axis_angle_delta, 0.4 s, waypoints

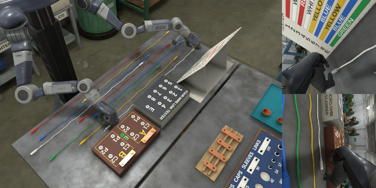R 613 -164 32, 36 -50 -79, 81 59 0, 10, tips 17 29 106, 17 65 108, 6 43 75, -10 40 66, -21 39 60. L 595 646 29, -9 43 -90, -98 -20 0, 10, tips 18 -29 106, 18 -64 108, 6 -44 74, -10 -40 66, -21 -39 60. Base. Camera 1149 -499 1058, -42 46 -78, 74 67 -1

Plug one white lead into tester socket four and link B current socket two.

right position: -0.1 -0.1 0.1; gripper: 1.0; thumb: 0.0 0.0 0.0; index: 0.0 0.0 0.0; middle: 0.0 0.0 0.0; ring: 0.0 0.0 0.0; little: 0.1 0.1 0.0
left position: -0.1 -0.1 0.2; gripper: 1.0; thumb: 0.0 0.0 0.0; index: 0.0 0.0 0.0; middle: 0.0 0.0 0.0; ring: 0.0 0.1 0.0; little: 0.0 0.0 0.0
base: 0.0 0.0 0.0
